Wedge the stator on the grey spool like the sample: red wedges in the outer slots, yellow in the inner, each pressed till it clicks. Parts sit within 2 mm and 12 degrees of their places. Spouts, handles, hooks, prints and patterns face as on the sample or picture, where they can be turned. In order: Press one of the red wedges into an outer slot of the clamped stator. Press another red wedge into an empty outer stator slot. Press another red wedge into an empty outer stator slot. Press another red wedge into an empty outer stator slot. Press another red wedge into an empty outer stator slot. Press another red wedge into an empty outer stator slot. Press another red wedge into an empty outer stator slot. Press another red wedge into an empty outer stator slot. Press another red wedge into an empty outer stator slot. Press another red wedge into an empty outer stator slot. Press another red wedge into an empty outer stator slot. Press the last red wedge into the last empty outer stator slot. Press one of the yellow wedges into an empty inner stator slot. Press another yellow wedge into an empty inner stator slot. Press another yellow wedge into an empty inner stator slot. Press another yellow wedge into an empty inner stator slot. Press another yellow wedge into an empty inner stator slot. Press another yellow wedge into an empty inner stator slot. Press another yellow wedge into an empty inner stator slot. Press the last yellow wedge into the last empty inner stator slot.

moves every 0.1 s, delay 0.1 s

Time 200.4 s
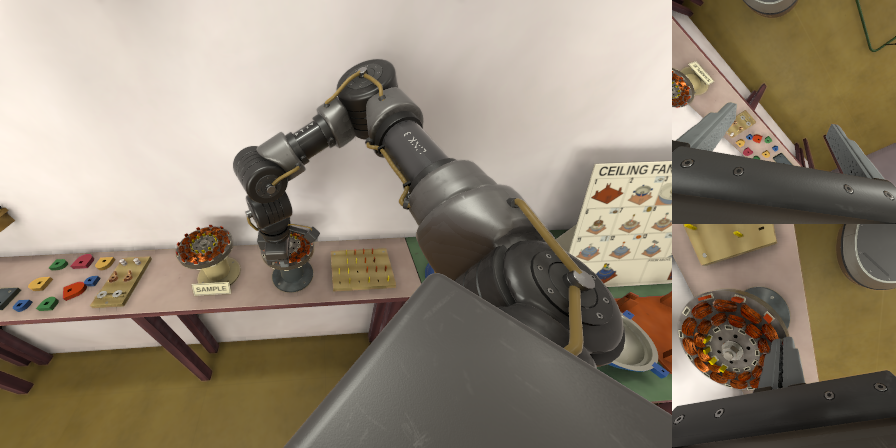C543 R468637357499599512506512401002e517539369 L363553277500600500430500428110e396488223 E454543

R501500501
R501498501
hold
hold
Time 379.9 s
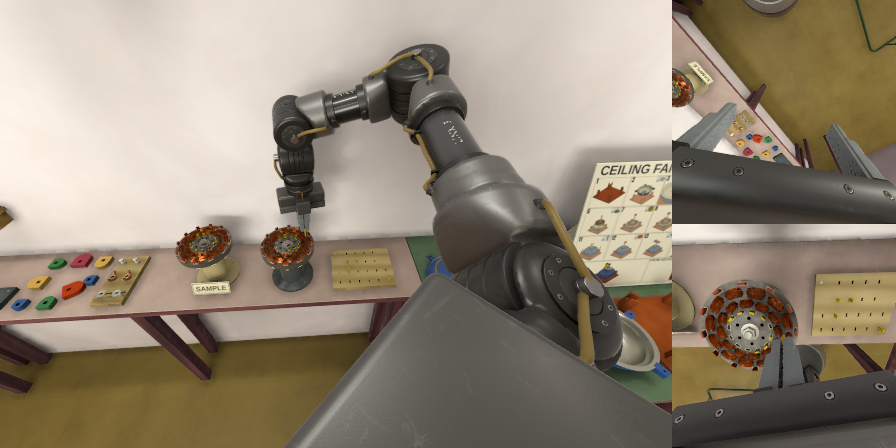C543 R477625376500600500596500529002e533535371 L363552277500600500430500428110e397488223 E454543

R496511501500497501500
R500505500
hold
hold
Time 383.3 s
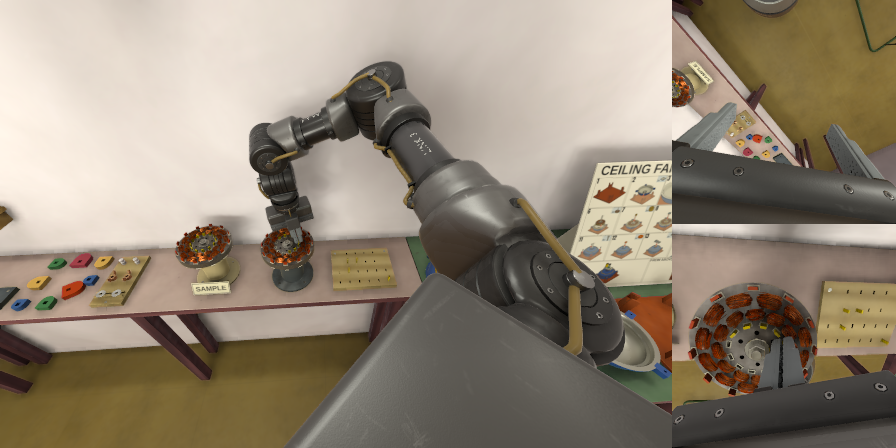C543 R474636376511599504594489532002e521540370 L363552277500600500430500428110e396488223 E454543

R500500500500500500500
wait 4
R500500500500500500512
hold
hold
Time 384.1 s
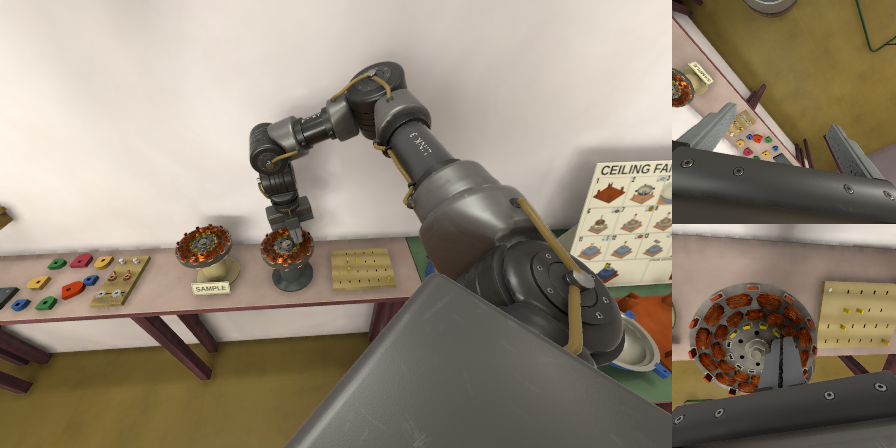C543 R474636377510599504594489532002e521540370 L363552277500600500430500428110e396488223 E454543

hold
hold
hold
R501497499
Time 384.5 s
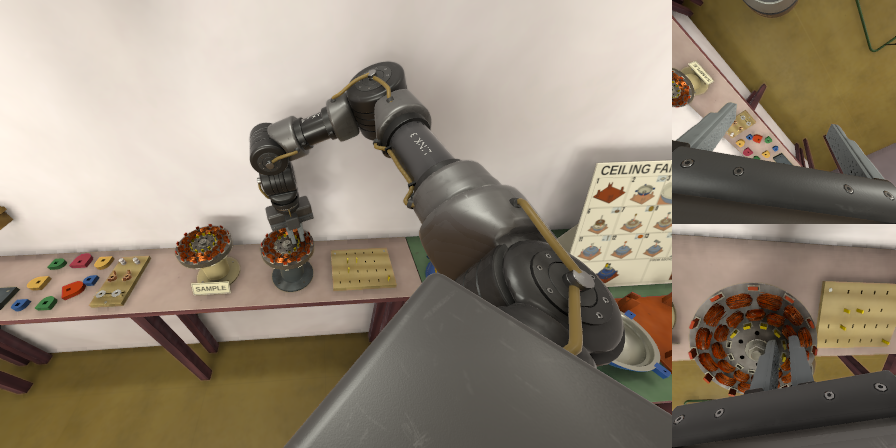C543 R474636377510599504594489532014e521540370 L363552277500600500430500428110e396488223 E454543

R502492500500500499500
R510486500500501499500
R523483498500502500500
R538487497500504502500
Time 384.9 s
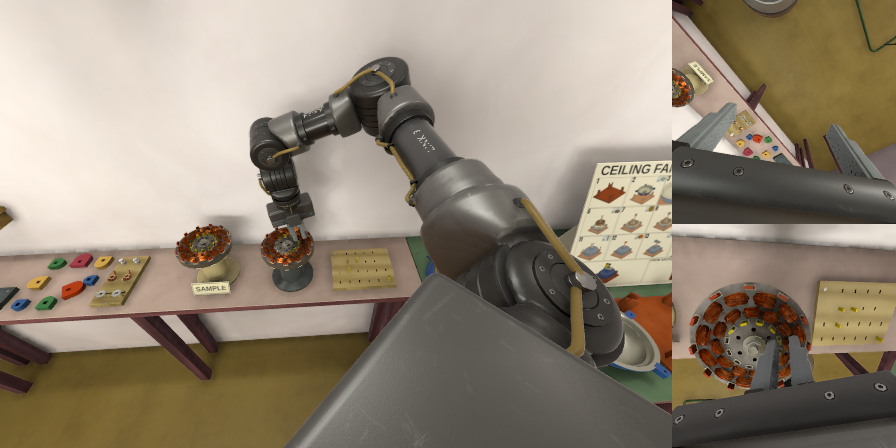C543 R479632376511599504594488531014e526537370 L363552277500600500430500428110e397488223 E454543

R548497496500506503500
R552510496499507504500
R550522496499508504500
R544533496499509503500
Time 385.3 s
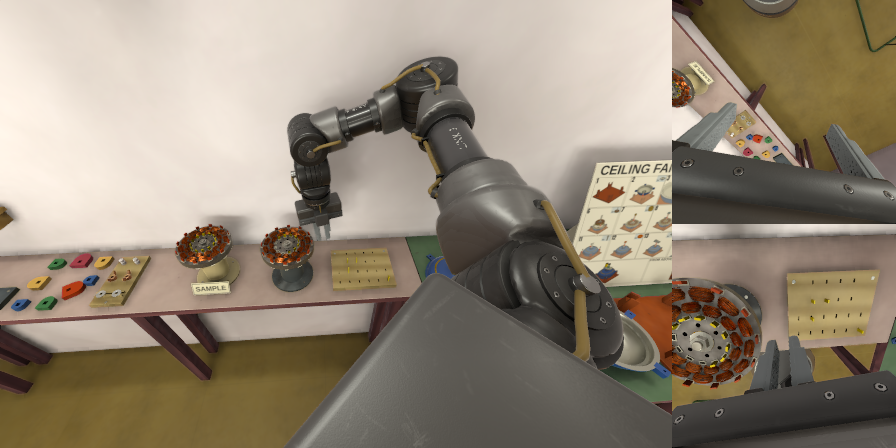C543 R497634375506600503597493522014e548540372 L363552277500600500430500428110e396488223 E454543

R536541496499509503500e536524499
R527546496499508504500e530527499
R519547498499508504500e522533498 Le499499500
R513545499499507503500
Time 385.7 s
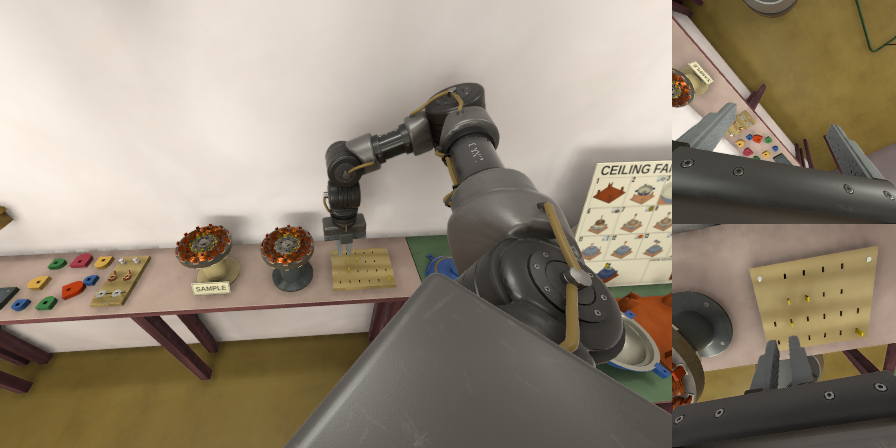C543 R510655374501600500600499509014e561552372 L363553277500600500430500428110e396488223 E454543

R508540499
R503529500500502501500
R501518499
R499509499
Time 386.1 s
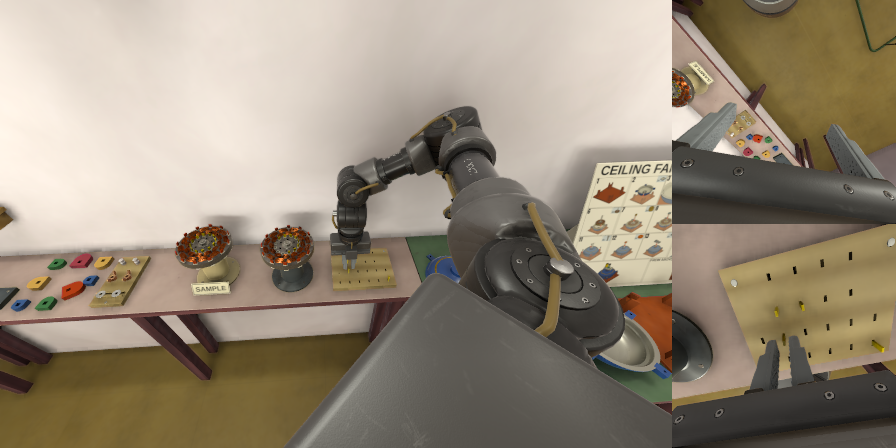C543 R512664373500600500600500506014e561559371 L363552277500600500430500428110e396488223 E454543

hold
hold
hold
R500499500500500500486
hold
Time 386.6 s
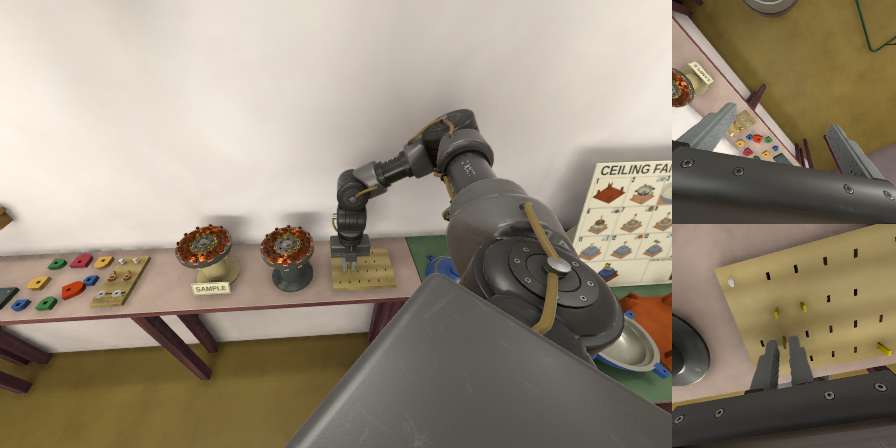C543 R512665373500600500600500506013e561559372 L363552277500600500430500428110e396488223 E454543

R500500500
hold
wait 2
R501498500
R501494500
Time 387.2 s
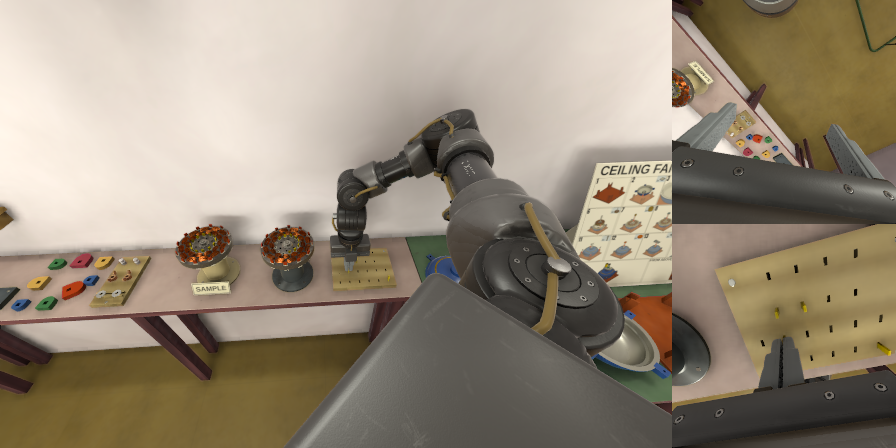C543 R512665373500600500600500506002e561559372 L363552277500600500430500428110e396488223 E454543

R499486500
R497474500
R494462500500501500500
R489452500500503500500
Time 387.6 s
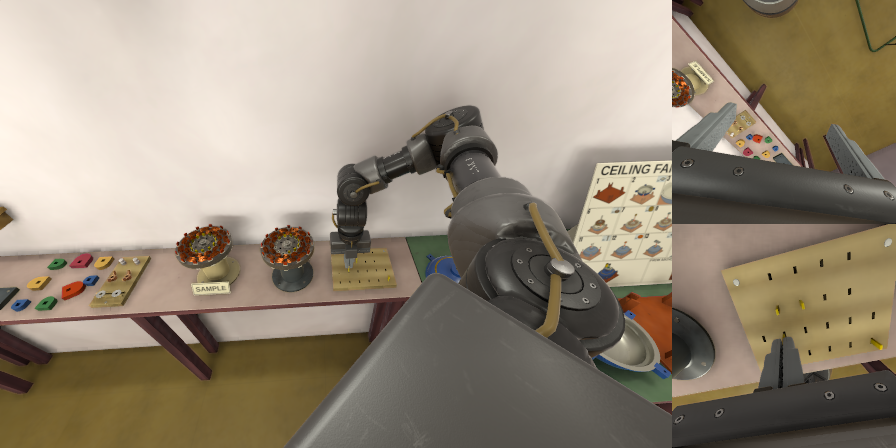C543 R511658373500600500600500506002e563555371 L363552277500600500430500428110e396488223 E454543

R483448500500505500500e493473500
R476448500500505500500e485471501
R469451501499505499500e477472502
R462455501499505499500e467468501
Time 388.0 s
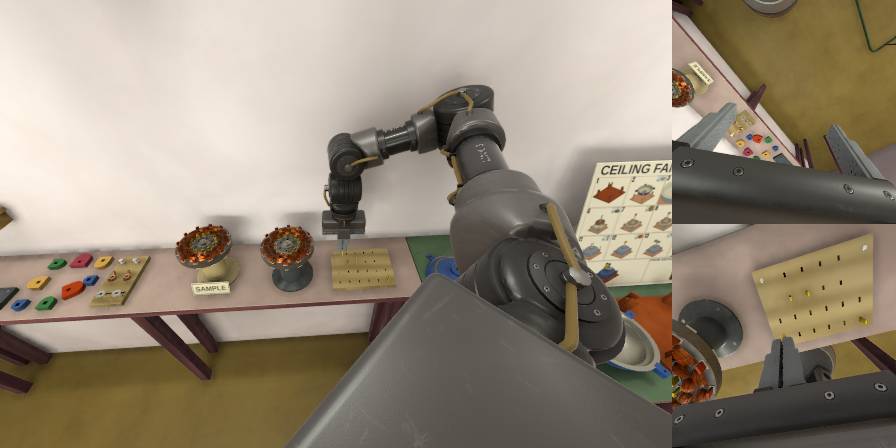C543 R504638374499600500600501500002e558544372 L363552277500600500430500428110e396488223 E454543

R457461502500506500500e459468499
R452468502500505500500e456473498
R448475502500505500500e449474495
R444483502500505500500e445480493
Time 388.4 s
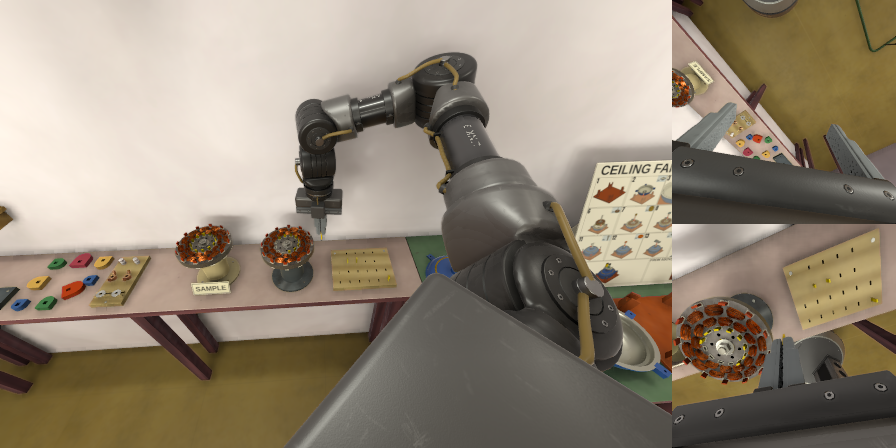C543 R486623374500600500600500493002e541533371 L363552277500600500430500428110e396488223 E454543

R445493502501506500500e446490492
R447505502500506500500e448502492
R456515502500505500500
R470522502501504501500
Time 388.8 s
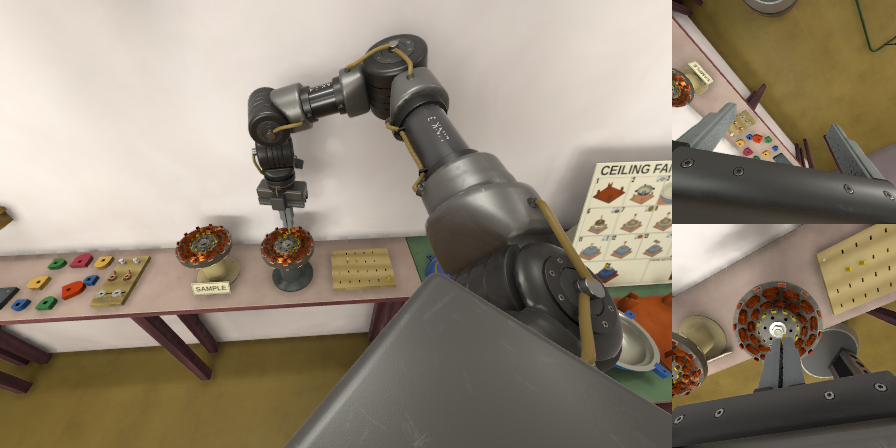C543 R465621375501600500599499485002e520532368 L363552277500600500430500428110e396488223 E454543

R483523501501504501500
R494517500
R499508500
hold
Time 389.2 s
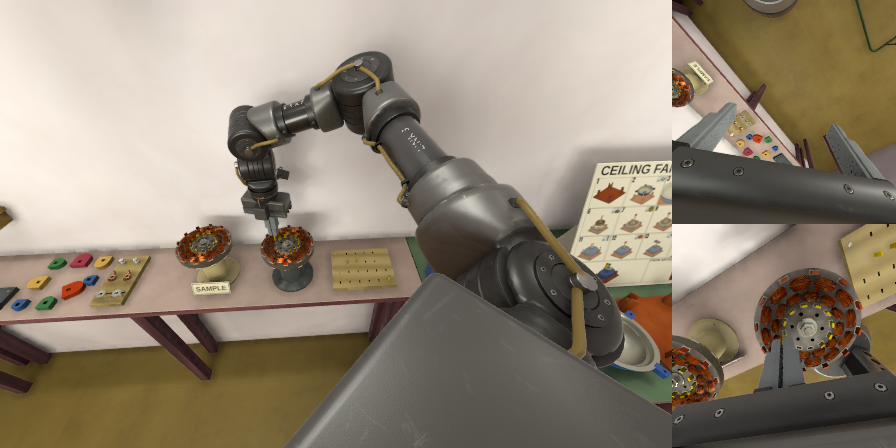C543 R458629375500600500598500481002e514536367 L363552277500600500430500428110e396488223 E454543

hold
R500501499500501500504
R500502500
R501503500
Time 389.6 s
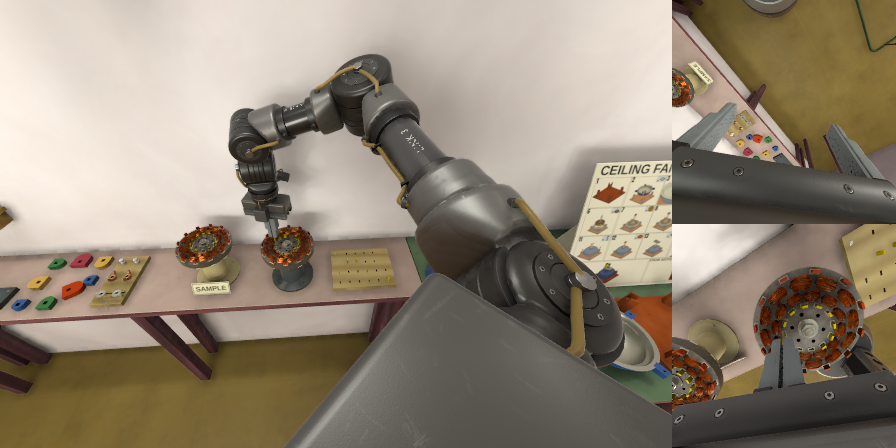C543 R458630376500600500598500480002e515537367 L363552277500600500430500428110e396488223 E454543

R501504500500500501500
R501506500500500502500
R500506500501500503500
R500506500501500504500
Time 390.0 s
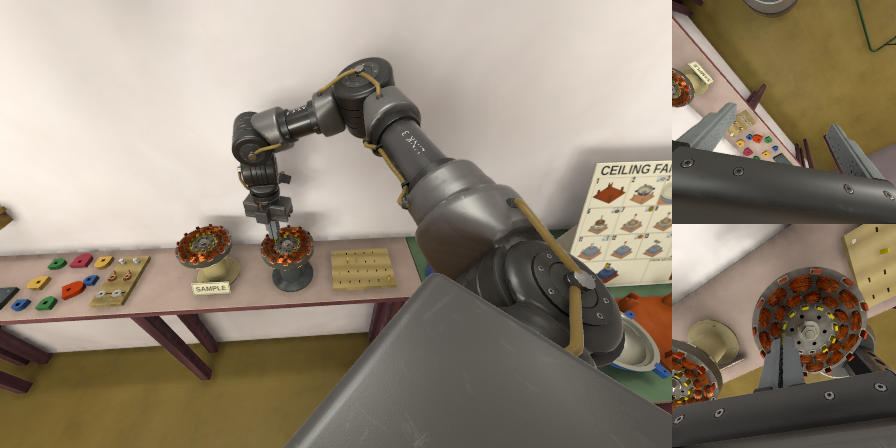C543 R459632376498600501598502480002e516538368 L363552277500600500430500428110e396488223 E454543

R500506500501500504500
R500506500500500503500
R500506500500500503500
R499506500
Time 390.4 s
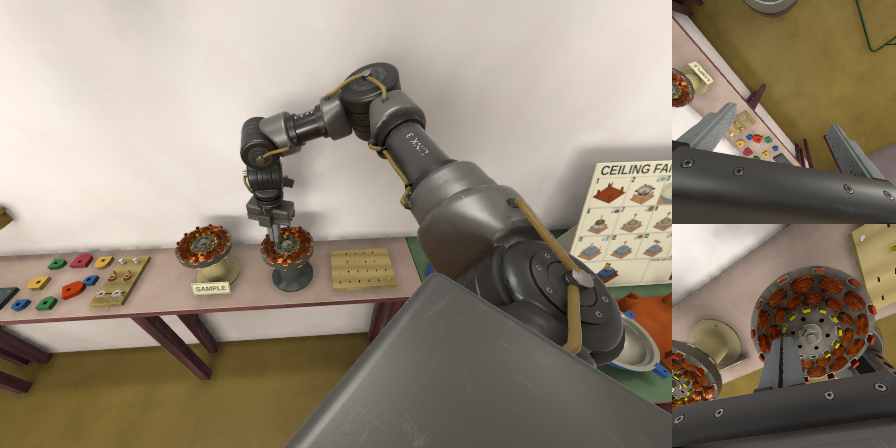C543 R458634376493600501598507480002e519540369 L363552277500600500430500428110e396488223 E454543

R500506500501500502500
R500506500501500502500
R500506500501500502500
R500508500500500502500
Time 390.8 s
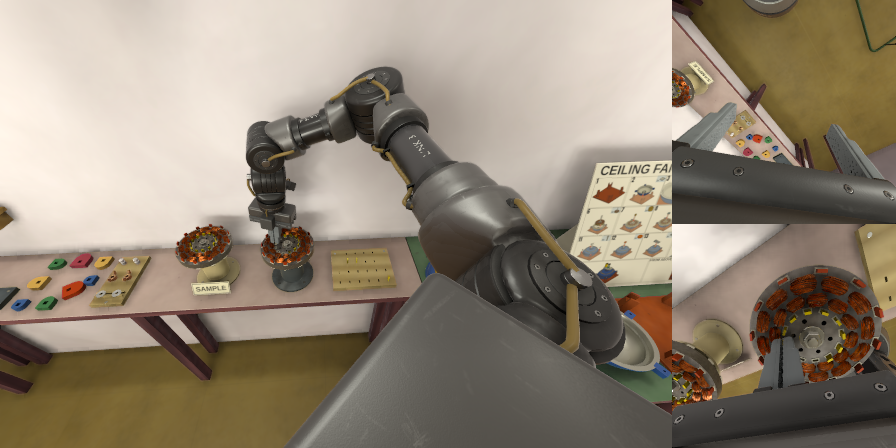C543 R458636376490599503597510480002e521542370 L363552277500600500430500428110e396488223 E454543

R500510500500499502500
hold
R500507500
R500503501
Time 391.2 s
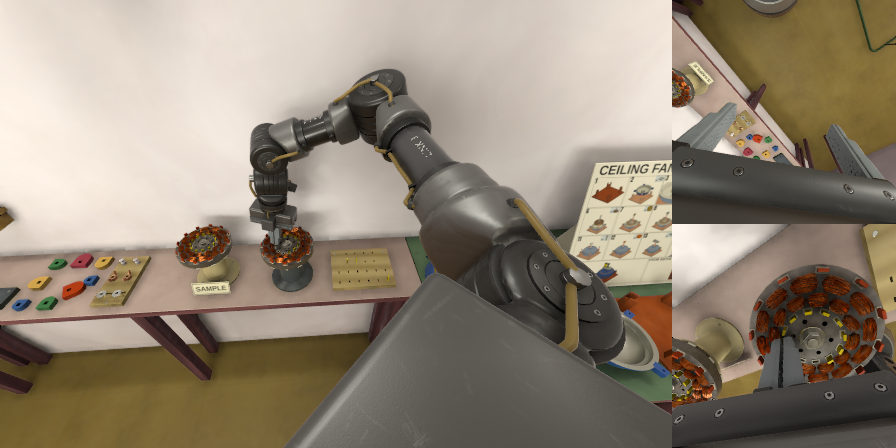C543 R458636376488599503597512481002e522542371 L363552277500600500430500428110e396488223 E454543

R500501501
R500499501
R500498501
hold
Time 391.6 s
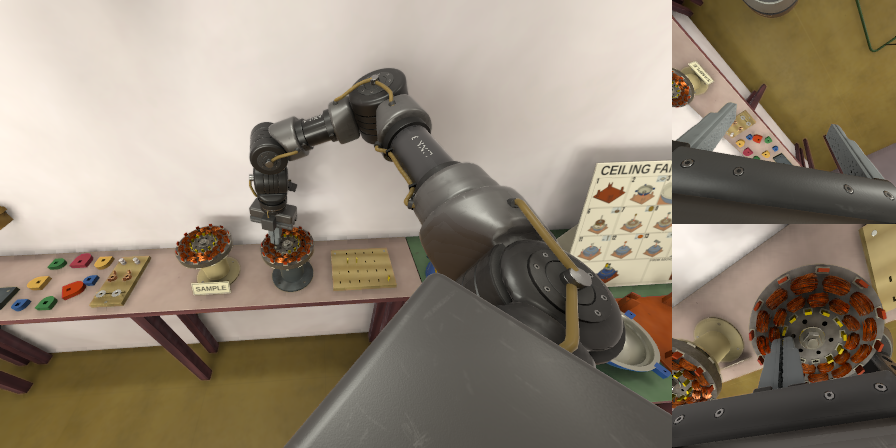C543 R459636375489599502597511481002e522542370 L363552277500600500430500428110e396488223 E454543

hold
R500500500500500500500
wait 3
R500500500500500500512
hold
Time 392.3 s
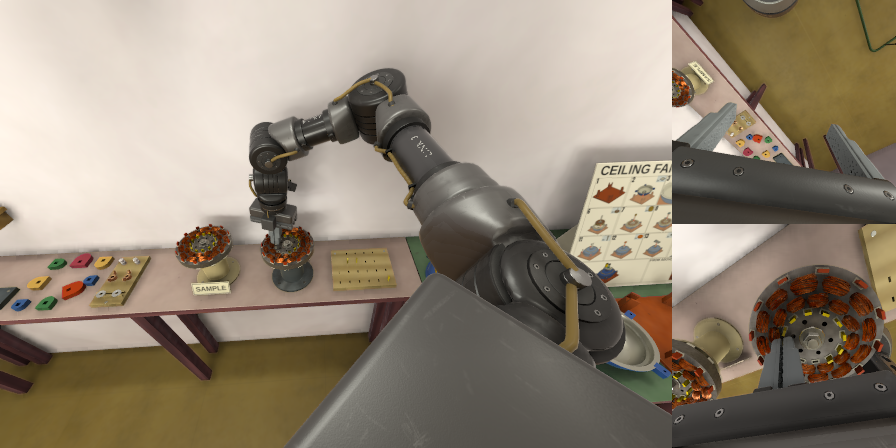C543 R459636375489599502598511481002e522542370 L363552277500600500430500428110e396488223 E454543

hold
hold
hold
R501496499
R502490500501500501500
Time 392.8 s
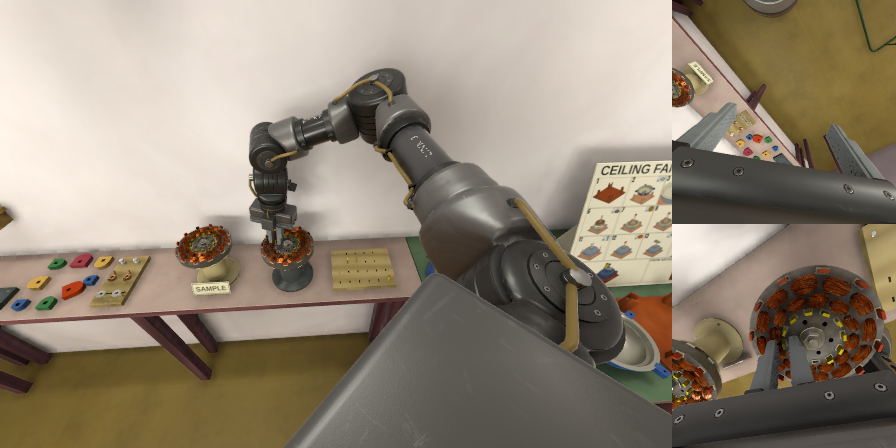C543 R459636375489599502598511481014e522542370 L363552277500600500430500428110e396488223 E454543

R512484499
R527480497500499500500
R542484495500498499500
R553492494500496498500
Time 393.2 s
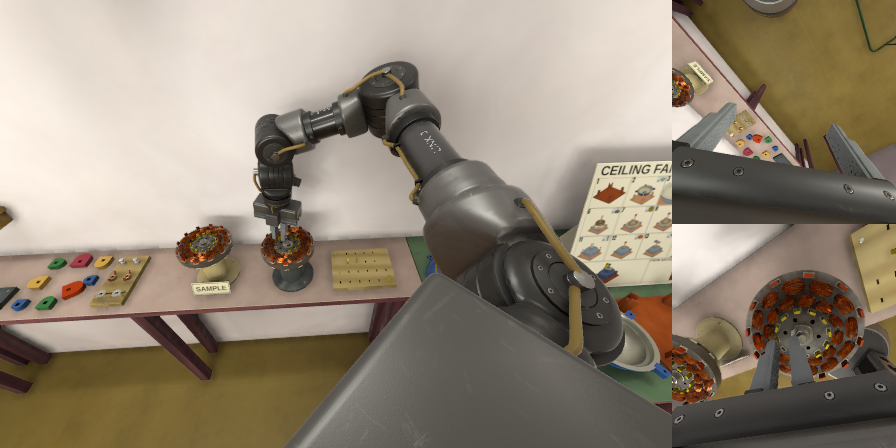C543 R468629375489599503598512482014e533538371 L363552277500600500430500428110e397488223 E454543

R558501493500495498500
R558507493499495497500e549502500
R558512493499495497500
R557514493499495497500
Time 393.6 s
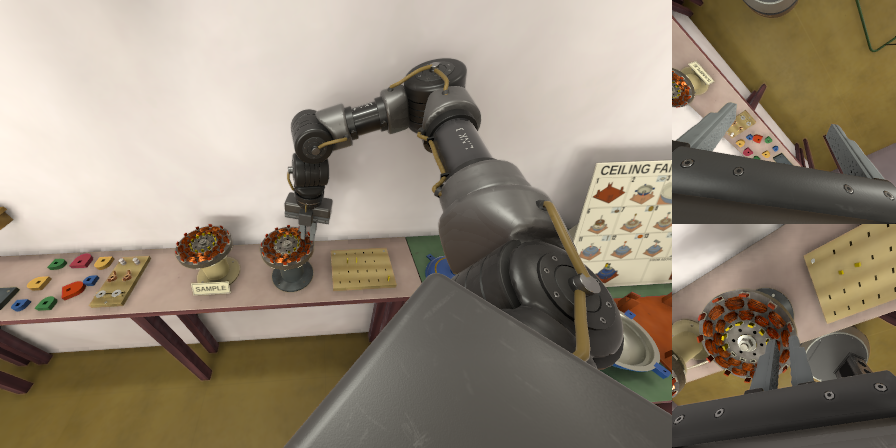C543 R488630372491600502599509488014e553539372 L363552277500600500430500428110e396488223 E454543

R555517493500495498500
R555519493500495497500
R555522493500495497500
R553524494499495497500
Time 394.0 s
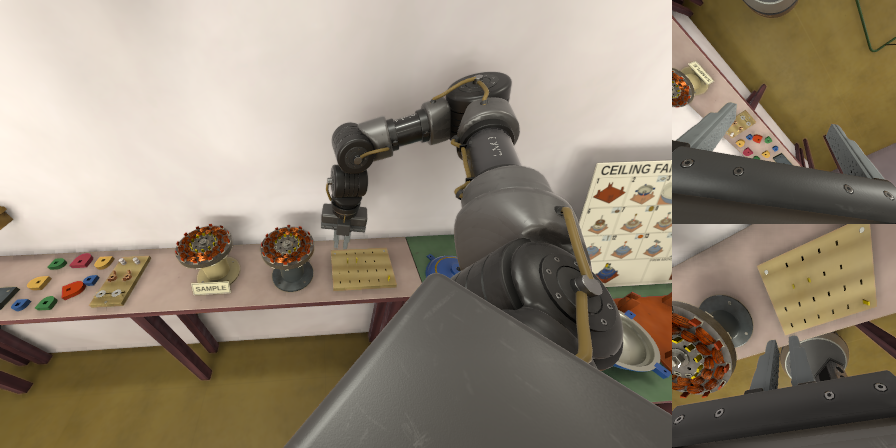C543 R513638369495600501600505496014e572545368 L363552277500600500430500428110e396488223 E454543

R552528494499495498500
R549530494500495498500
R546534494500495498500e534523484
R541536495500495497500e526520486 Le500500500
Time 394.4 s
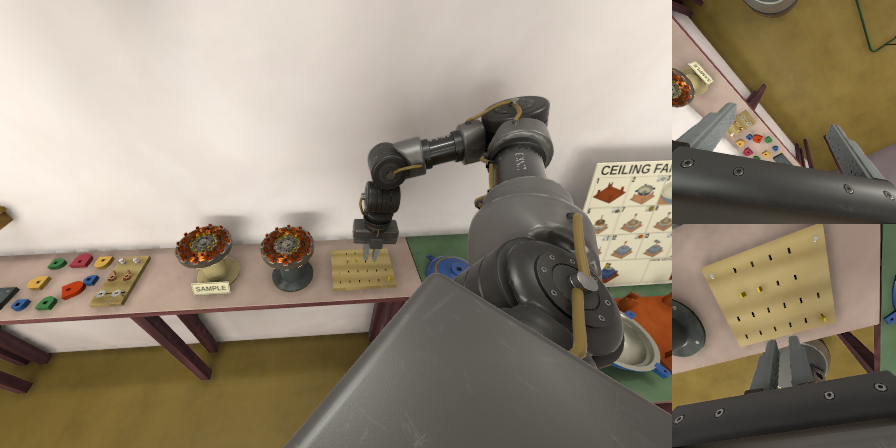C543 R531649367497600500600503502014e588554362 L363552277500600500430500428110e397488223 E454543

R530535497500496498500e515517490
R520532498e507511495
R509524499e501508499
R504514500e498505500
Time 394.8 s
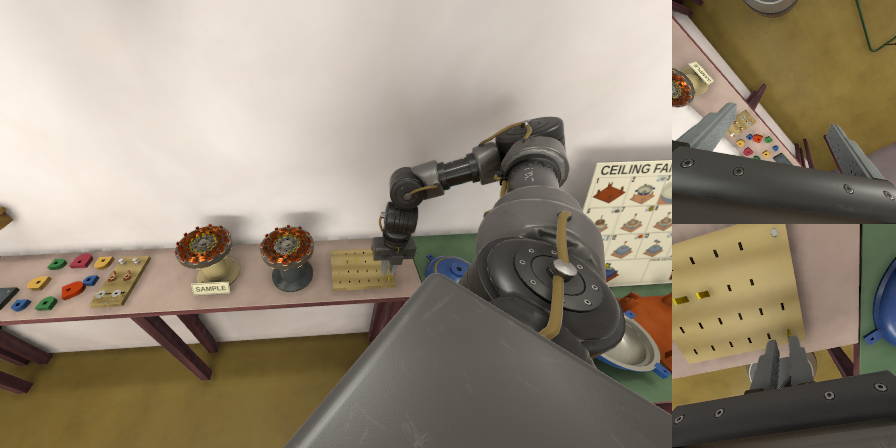C543 R542662366500600500600500506014e592559360 L363552277500600500430500428110e396488223 E454543

R500507500500500500500e498503501
hold
hold
hold
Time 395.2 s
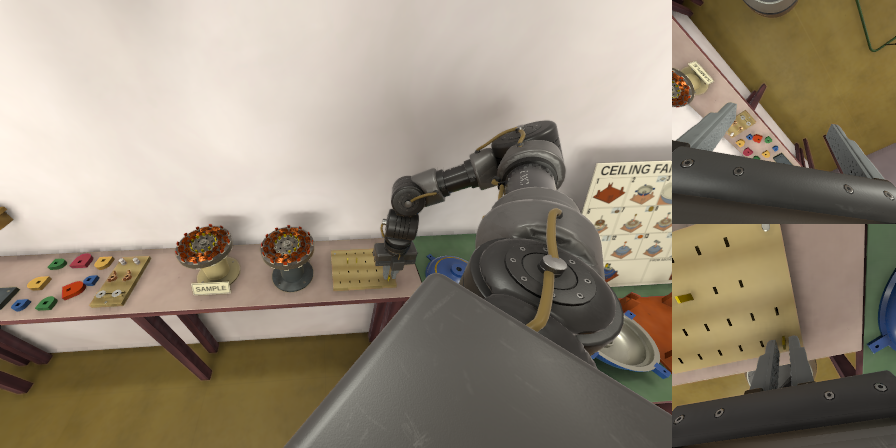C543 R542665366500600500600500506014e592560360 L363552277500600500430500428110e396488223 E454543

R500499499500500500486
hold
hold
hold
hold
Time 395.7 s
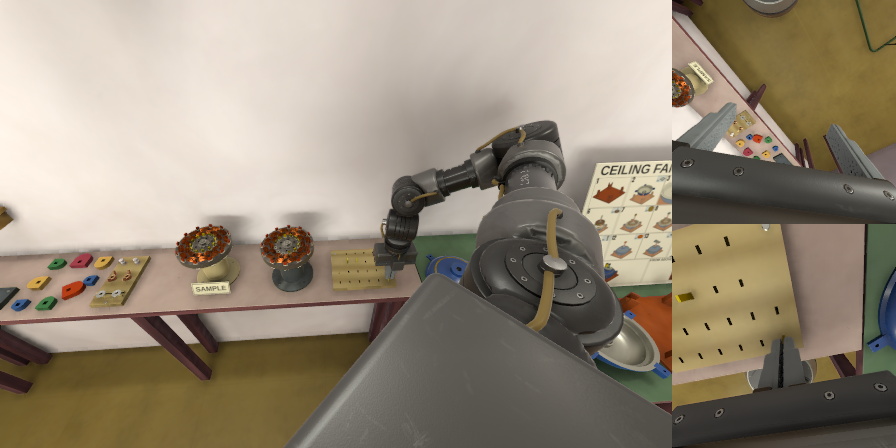C543 R542665366500600500600500506002e592560360 L363552277500600500430500428110e396488223 E454543

hold
R500499500
R500495500
R499488500
R496477500
R491466500500499500500
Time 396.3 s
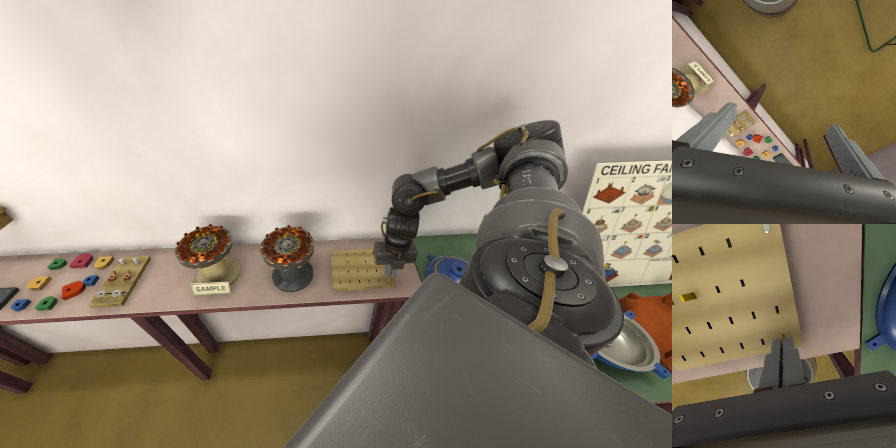C543 R542662366499600500600501506002e593559359 L363552277500600500430500428110e396488223 E454543

R482458501500498500500
R474455502500497499500
R465455502500496499500
R459459503499496499500e465481518
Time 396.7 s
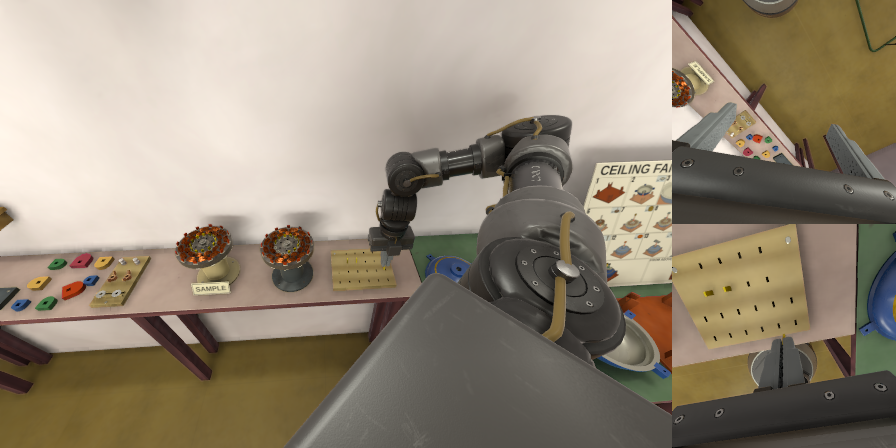C543 R534645366499600501600501509002e589555362 L363552277500600500430500428110e396488223 E454543

R454465503499496500500e458472519
R452468503500496500500e452466517
R450472503500496500500e449468514
R448475503500496500500e447470511
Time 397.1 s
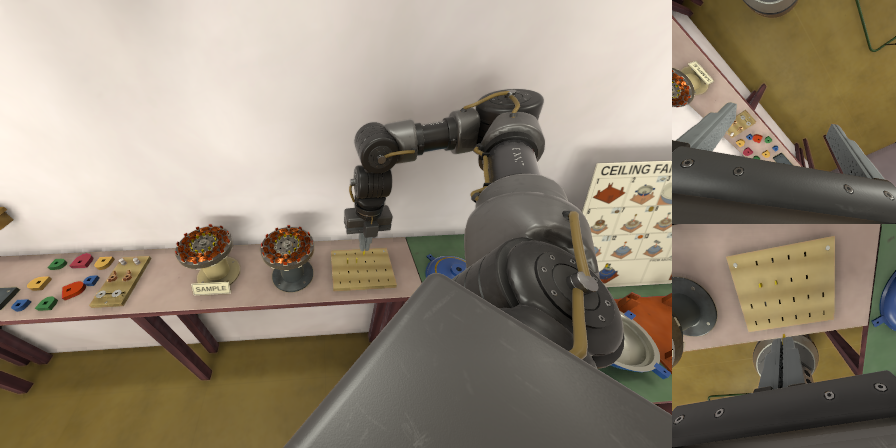C543 R516631367500600500599500515002e571543368 L363552277500600500430500428110e396489223 E454543

R447479503500496500500e447473508
R446483503500496500500e446477505
R445487503500495500500e444483502
R443489504500495501500
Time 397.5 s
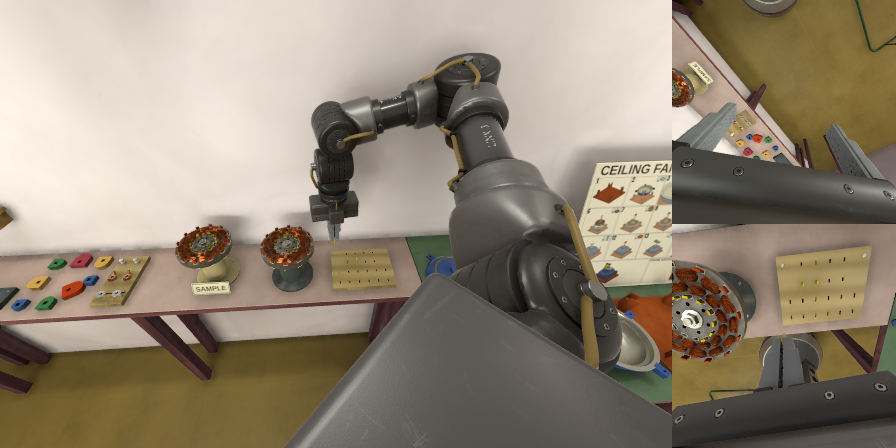C543 R495623369500600500598500520002e549533371 L363552277500600500430500428110e396488223 E454543

R442493504500496501500
R444498504500496501500
R446504503501496500500
R452511503501496500500
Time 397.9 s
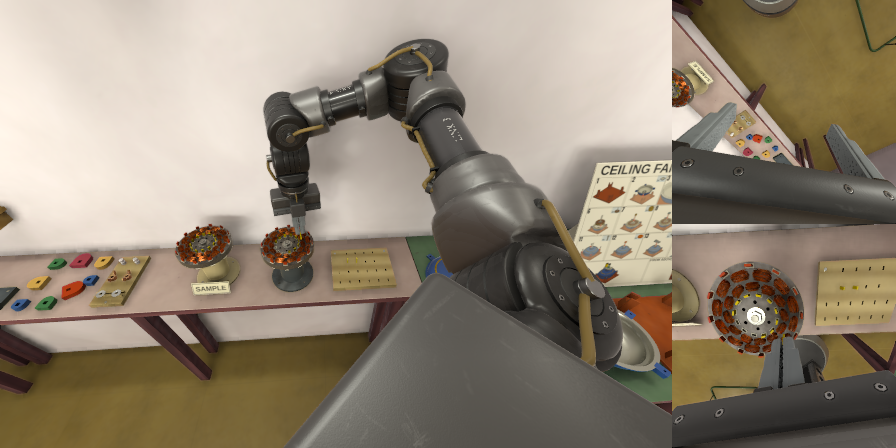C543 R472621371500600499596500526002e527532369 L363552277500600500430500428110e396488223 E454543

R464517502501496500500
R477519501500497501500
R490516501500498501500
R498510501
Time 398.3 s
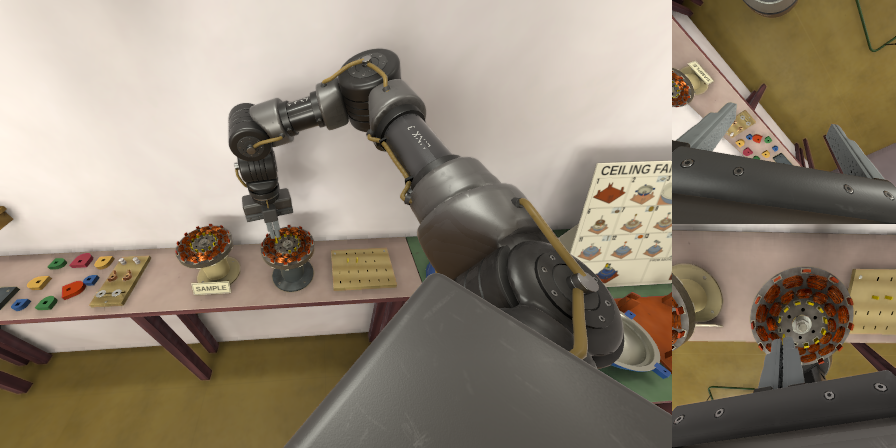C543 R459628371500600500595500531002e516536368 L363552277500600500430500428110e397488223 E454543

hold
hold
R500500499
hold
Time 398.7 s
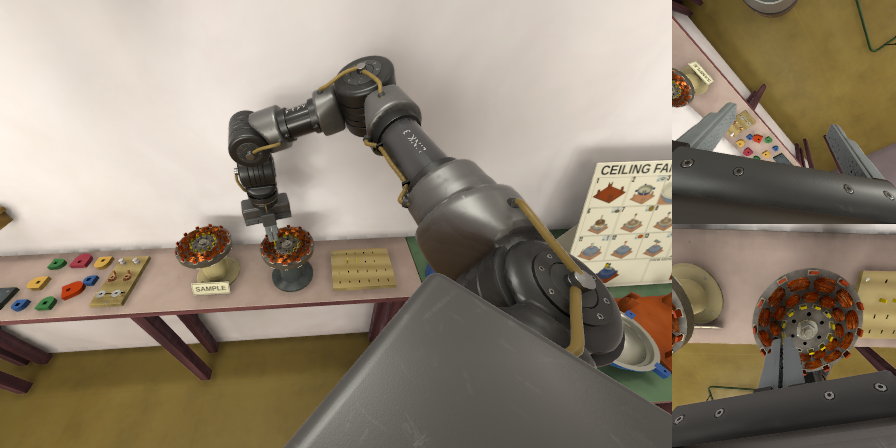C543 R459629371500600500595500531002e515537368 L363552277500600500430500428110e396488223 E454543

R500500500500499500504
R500501500
R500502499500500500500
R500504498
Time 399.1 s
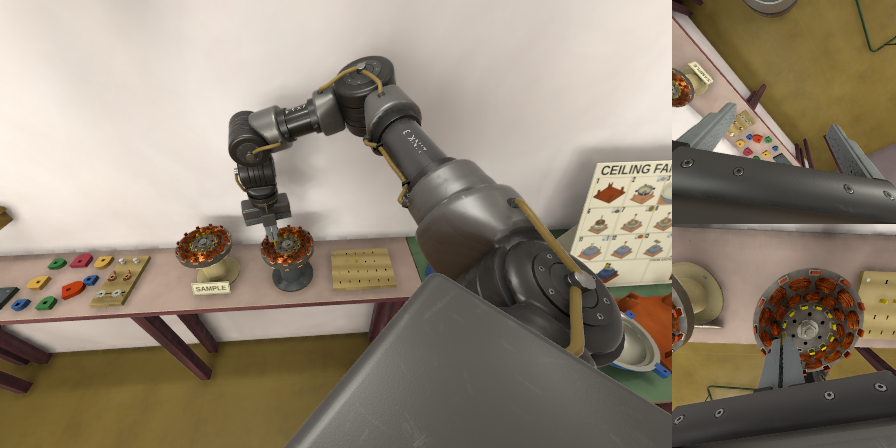C543 R459630371500600500595500532002e515537368 L363552277500600500430500428110e396488223 E454543

R500505499499500502500
R500506500499500503500
R501506500499500504500
R500506500499500504500
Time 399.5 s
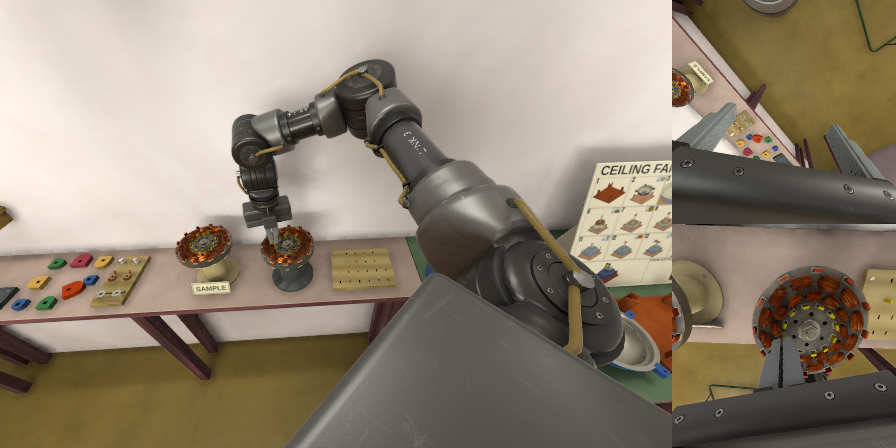C543 R459632371497600499595503532002e518539369 L363552277500600500430500428110e396488223 E454543

R500506500499500503500
R500506500499500503500
R500506500
R500506500499500502500
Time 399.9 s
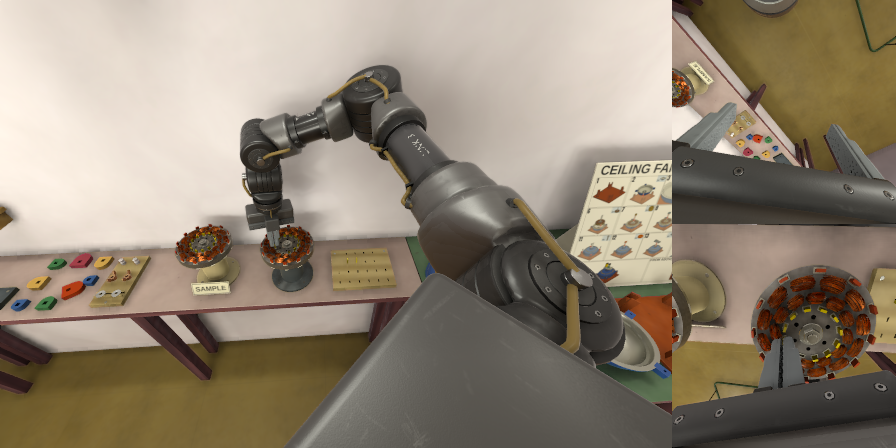C543 R459634371493600498595508532002e520542370 L363552277500600500430500428110e396488223 E454543

R500506500499500502500
R500506500499500502500
R500507500500500502500
R500510500500500502500e503503501
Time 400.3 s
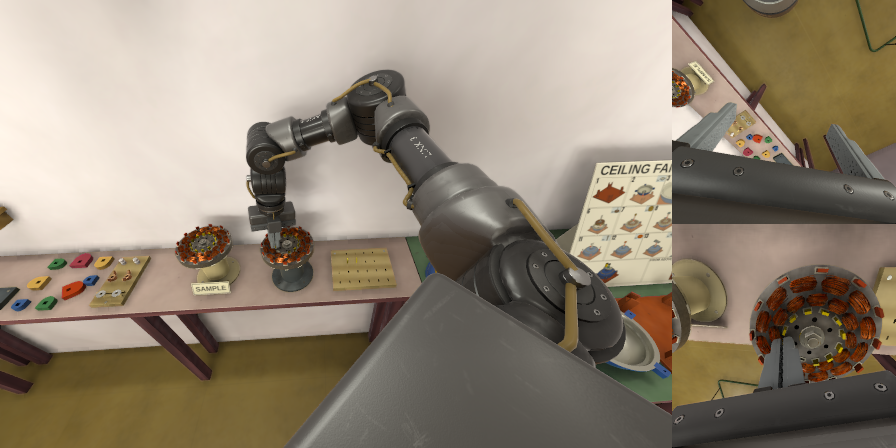C543 R458636371490599497594510532002e522543371 L363552277500600500430500428110e396488223 E454543

R500510500499500502500
R500507500
R500504500
R500502500
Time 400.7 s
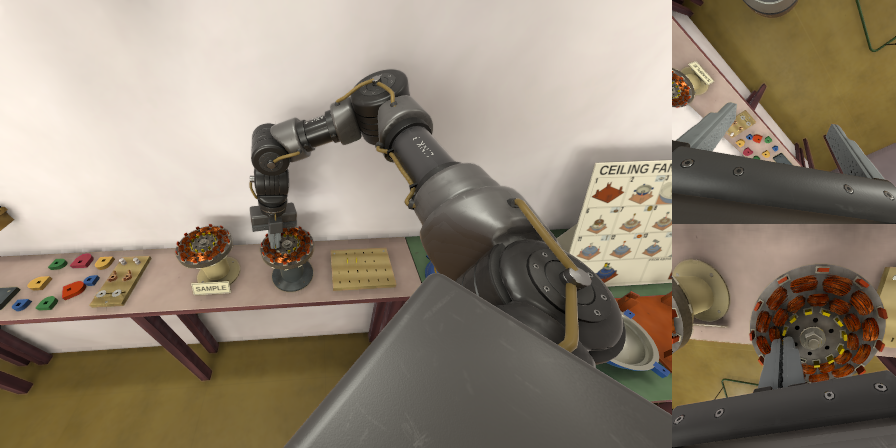C543 R458636372488599497594513531002e523542371 L363552277500600500430500428110e396488223 E454543

R500499500
hold
hold
hold
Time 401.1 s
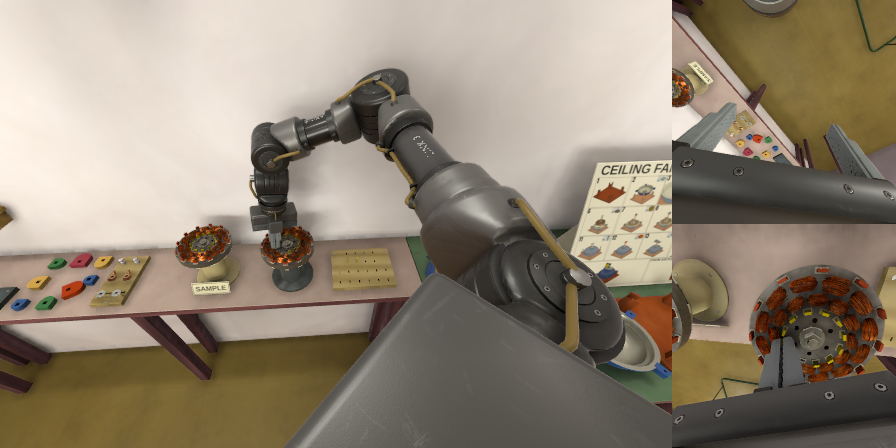C543 R459636371488599496594512532002e523542370 L363552277500600500430500428110e396488223 E454543

R499498499500500500512
hold
hold
R500499500
R501498500
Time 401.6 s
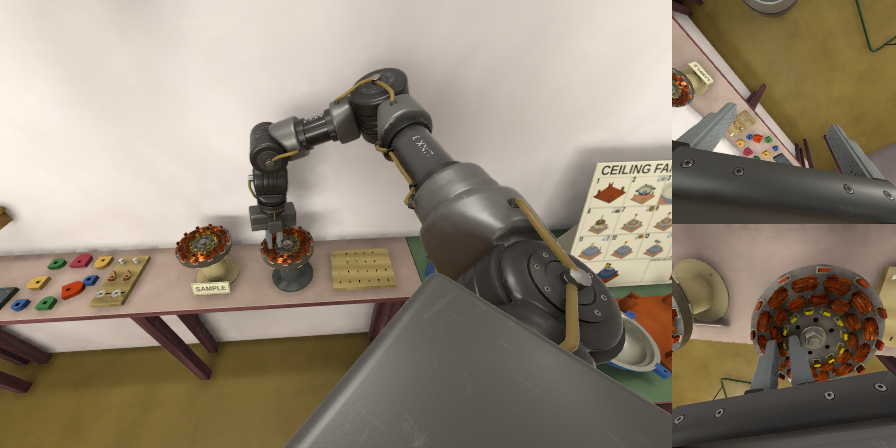C543 R459635371489599496594512532014e523542370 L363552277500600500430500428110e396488223 E454543

R503495501
R508489502
R521483505500501500500
R536481507500503499500
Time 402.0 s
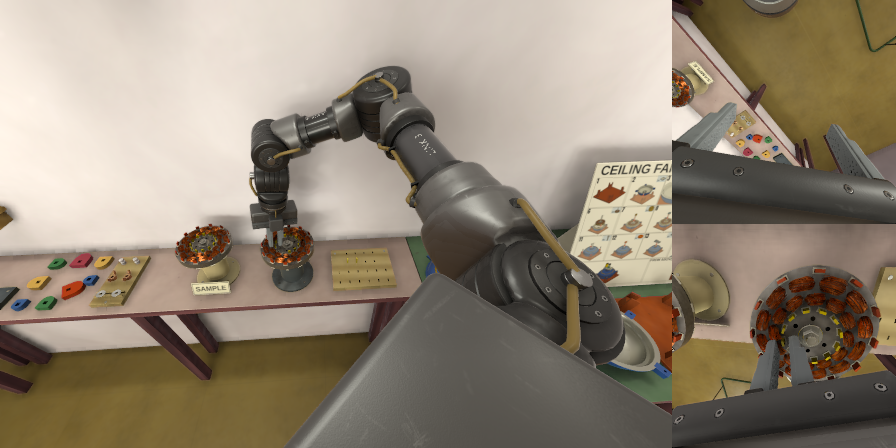C543 R461633371488599496594512531014e527540371 L363552277500600500430500428110e397488223 E454543

R549485510500505498500
R557493512500506497500
R559503514500506496500
R556513513500506496500e542505499
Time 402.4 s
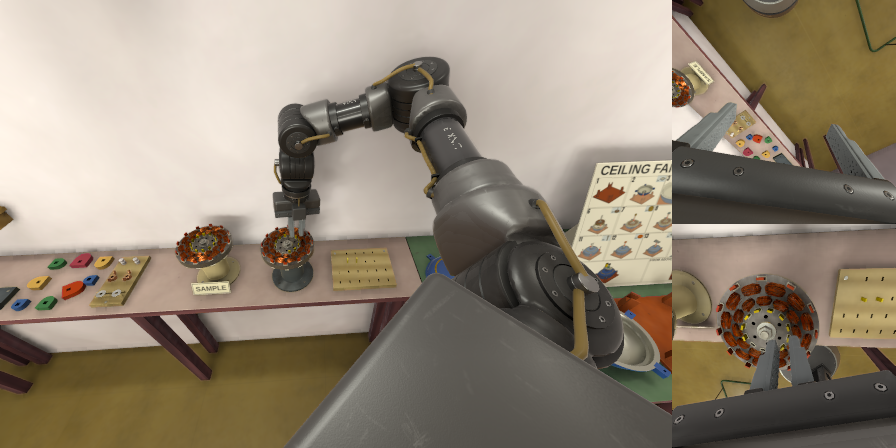C543 R480628376491600497596510525014e546538372 L363552277500600500430500428110e396488223 E454543

R554523512500507496500
R549531511501507497500
R543540509501507497500
R535547507501507496500
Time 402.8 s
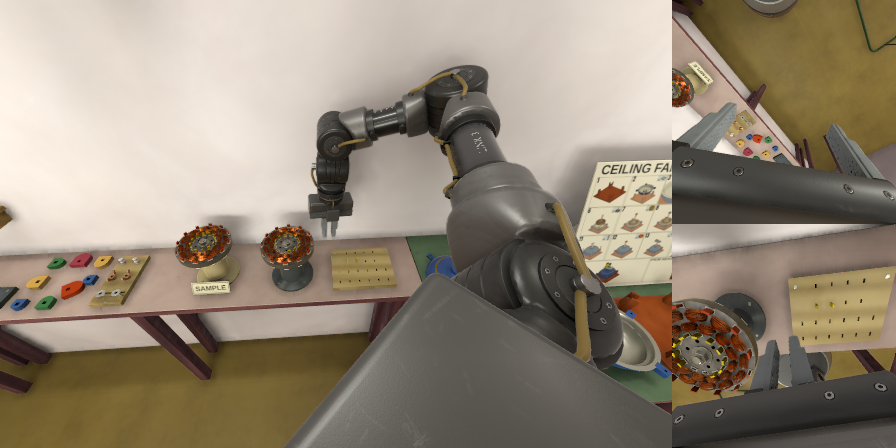C543 R503639381495600499599505515014e560544371 L363552277500600500430500428110e397488223 E454543

R525550506501506496500e507530502
R516549504501506497500e499529502
R509542502
R504533501501502499500
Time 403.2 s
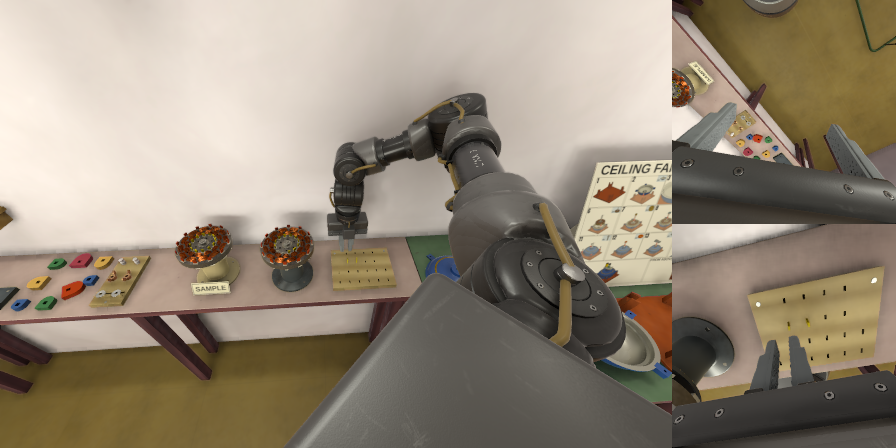C543 R510657383500600499600500507014e560555372 L363552277500600500430500428110e397488223 E454543

R502520500
R501511500
hold
hold
